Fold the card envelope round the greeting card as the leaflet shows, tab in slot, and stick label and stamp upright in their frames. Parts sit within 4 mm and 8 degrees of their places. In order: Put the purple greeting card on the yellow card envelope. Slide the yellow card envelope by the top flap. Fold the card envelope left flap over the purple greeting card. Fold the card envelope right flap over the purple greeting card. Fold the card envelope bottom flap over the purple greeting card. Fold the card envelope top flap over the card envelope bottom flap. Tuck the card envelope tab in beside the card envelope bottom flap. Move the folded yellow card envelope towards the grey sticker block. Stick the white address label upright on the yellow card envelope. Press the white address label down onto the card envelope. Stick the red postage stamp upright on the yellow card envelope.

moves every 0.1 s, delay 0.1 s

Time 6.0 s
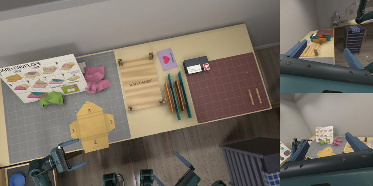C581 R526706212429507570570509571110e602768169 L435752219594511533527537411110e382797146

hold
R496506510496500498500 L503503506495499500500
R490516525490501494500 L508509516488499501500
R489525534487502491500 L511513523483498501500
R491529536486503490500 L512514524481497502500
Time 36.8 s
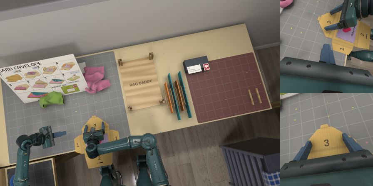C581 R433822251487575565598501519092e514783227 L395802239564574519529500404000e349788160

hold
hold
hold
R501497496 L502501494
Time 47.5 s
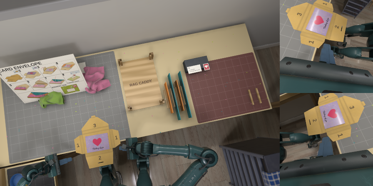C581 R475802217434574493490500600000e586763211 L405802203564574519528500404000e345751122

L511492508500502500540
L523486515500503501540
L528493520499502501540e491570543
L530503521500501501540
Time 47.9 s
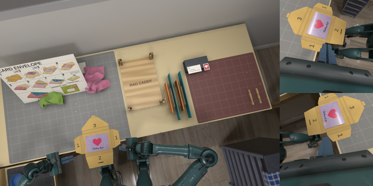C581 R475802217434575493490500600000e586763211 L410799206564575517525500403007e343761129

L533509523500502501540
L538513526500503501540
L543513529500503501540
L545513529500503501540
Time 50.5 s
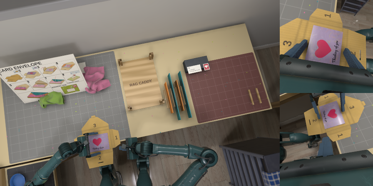C581 R475802217434575494490500600000e586762211 L439822224564576511516500401109e356802164

hold
hold
L500499501
L500497502
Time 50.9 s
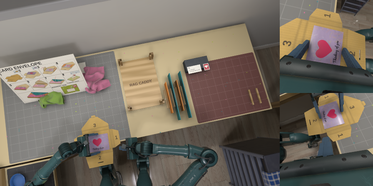C581 R475802217434575494490500600000e586762211 L439822224564576511516500401099e356802164

L500497504500498500500
L500498505500497500500
L500501504
L500503502500499500511
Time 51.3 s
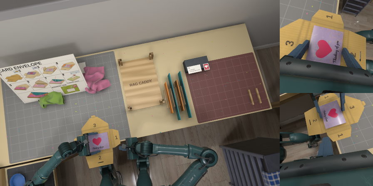C581 R475802217434575493490500600000e586762211 L439822225563576512519500402099e357802165

hold
hold
hold
L500499500
L500492500
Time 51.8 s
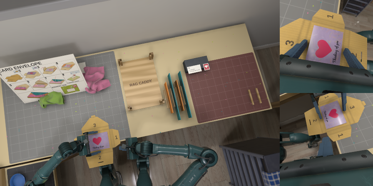C581 R475802217434575494490500600000e586762211 L439822225563576512519500402110e357802165

L500484500
L496477499
L490474498
L481471497
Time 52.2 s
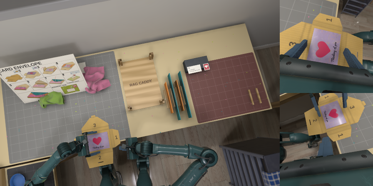C581 R475802218434575493490500600000e586762211 L439816225563576512519500402110e356800166

L474470494500500500460
L467474487500498500460
L464480479500497499460
L463490472500496498460
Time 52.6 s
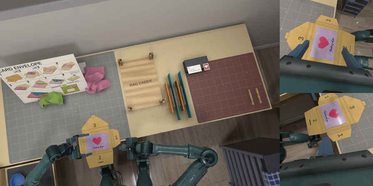C581 R475802218434575493490500600000e586762211 L428804222563576513521500402095e351793161

L464498469500496498460
L468502470500496499460
L473502473500497499460e498418445
L475501476500497499460
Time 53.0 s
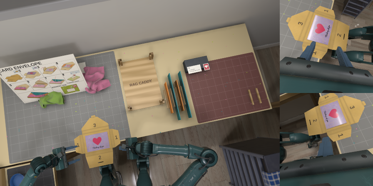C581 R475802217434575493490500600000e586762211 L413802210564575518526500404059e343772135

L481500485500497499460
L492500493500499500460
L499500499500500500500
L500500500
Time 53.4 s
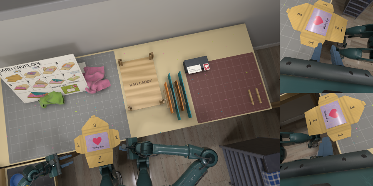C581 R475802217434575493490500600000e586762211 L406802203564574520530500404023e345750123

R500500500
hold
R497501501500500501540 L499503500
R485507507500498501500 L493517500499497501500
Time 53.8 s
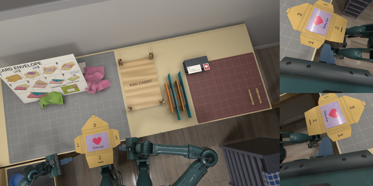C581 R475802218434575493490500600000e586762211 L406802203564574520530500404000e345750122

R472514513500497501500 L486532501499494502500
R465518516500497502500 L484539502499493502500
R464518516500497502500 L488537502500494502500
R465517516500497502500 L498531503
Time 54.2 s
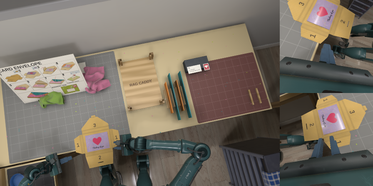C581 R465807222432573491487500599025e577765218 L401813204561576523536500407000e346750123

R465517516500497502500 L507525505500498501500
R468518515500497502500 L511521506
R473519512500497502500 L513519505
R484518507 L513518505
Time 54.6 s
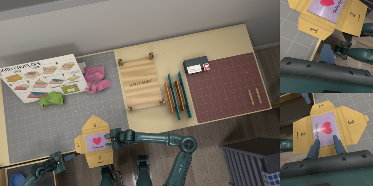C581 R450815229431571487482500598040e563771226 L403825206559576525539500408000e344756127

R494516503 L513517505
R499513501 L508511504
R500511500
R500507500 L500500500
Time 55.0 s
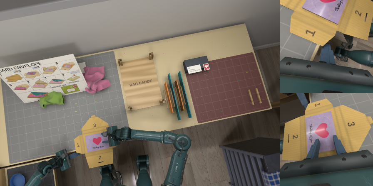C581 R446821231430571486480500598040e558776227 L408832208559576525539500408000e343766130

hold
hold
R501509500 L501489500
R501511500 L502478501
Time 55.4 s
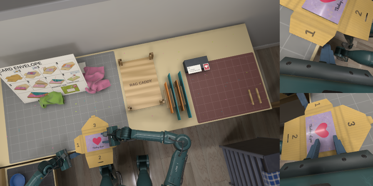C581 R446822231430570486480499598040e558776227 L408831208559576526540500408000e343766130

R501513500 L504476502500501500500
R501515499 L507480503500502500500
R501516499 L511485505500504500500
R502516499 L513489508500505500500
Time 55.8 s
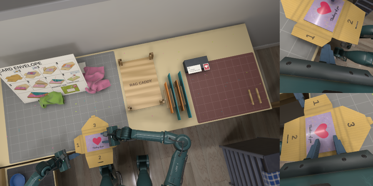C581 R445821231428569487481499598040e558777227 L410822208559577524537500407000e343763130

L508494516500507499500
L501496524500508499500
L498497530500508500500
L498498533500507500500
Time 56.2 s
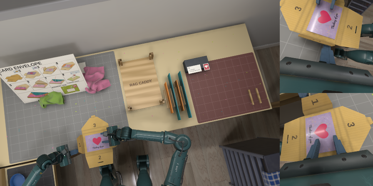C581 R445821231428568487481499598040e559777226 L412819215562576518528500404000e343777137

L499499533499506500500
L501499531500505500500
L510500521500503500500
L518502511500501499500
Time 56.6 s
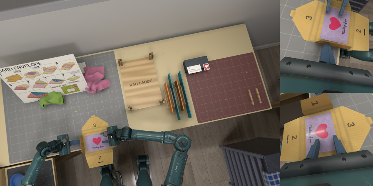C581 R445821231428568487481499598040e559777226 L413818228563576513519500402000e348791152

L521504506501500496500
L521506505501500494500
L520506504501500493500
L518505504501500494500
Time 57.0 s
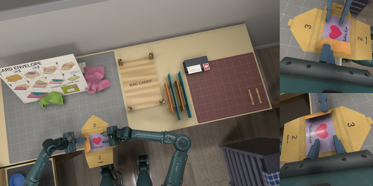C581 R445821231428568487481499598040e559777226 L421820230568572513519500402000e351796157

L517503504501499495500
L516502504
L516500504500500498500
L515499504501500498500
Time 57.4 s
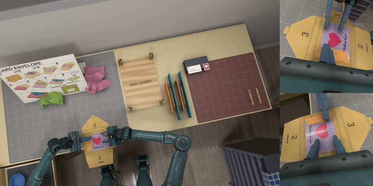C581 R445821231428568487481499598040e559777226 L428821231572568514520500402000e353800159

L509499503
L503500502500500501500
L498501501498500507500
L497502500497500514500
